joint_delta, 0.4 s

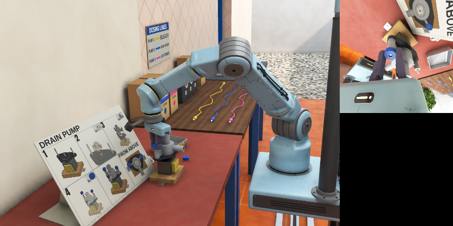R joints -62 45 -61 102 24 72 86, 522 197 151, 0 0 -100, 86 -52 0, 23. Torso joints 546. Base. Camera 51 1283 643, 33 -89 -30, -94 -33 -5

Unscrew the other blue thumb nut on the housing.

R573432654485400431093477 B500500500
